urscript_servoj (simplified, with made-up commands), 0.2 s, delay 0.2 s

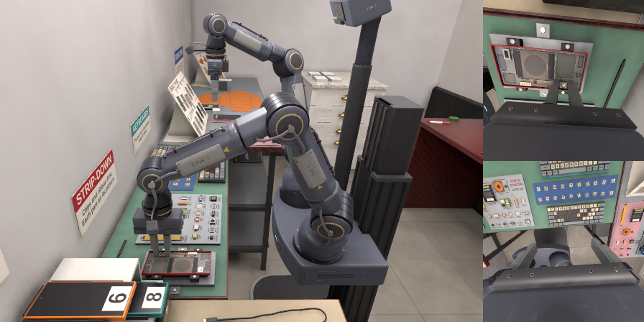R joints -12 11 16 62 -23 114 20, 395 -206 325, 0 0 -100, 0 -100 0, 110. L joints -16 31 -28 83 -7 65 84, 514 281 37, 0 0 -100, 100 -1 0, 18. Torso joints 372. Base. Camera 355 907 604, -5 -90 -44, -100 4 3
right: servoj([-0.2091, 0.1994, 0.2774, 1.0905, -0.3995, 1.9974, 0.3452])
right: rq_move(0)
left: servoj([-0.2782, 0.5481, -0.4814, 1.4568, -0.1166, 1.1403, 1.4742])
left: rq_move(214)
set_torso([0.372])
set_base([0.000, 0.000, 0.0000])

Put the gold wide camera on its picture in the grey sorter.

left: servoj([-0.2784, 0.5503, -0.4811, 1.4565, -0.1160, 1.1399, 1.4753])
left: rq_move(233)
set_base([0.000, 0.000, 0.0001])
